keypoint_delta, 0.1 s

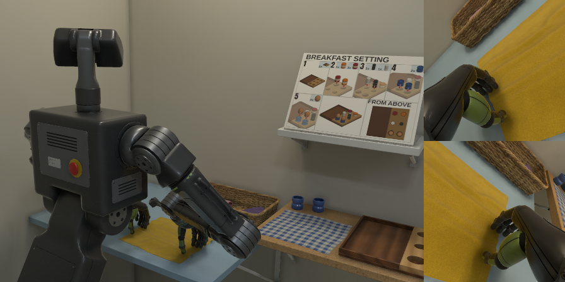R -63 684 1313, 0 100 0, 58 0 81, 45, tips 15 16 124, 21 77 125, 4 77 125, -13 77 122, -27 79 109. L -263 686 1456, 0 100 1, -58 1 -81, 45, tips 15 -17 125, 21 -77 125, 4 -77 126, -12 -77 122, -28 -80 109. Base. Camera 707, 1 23 97, 100 -2 0

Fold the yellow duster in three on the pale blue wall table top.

R501506499495500497501500505t500499500l500500500 L500506501498500496503500503t500500500i500500500m500500500r500500500l500500500 B500500500
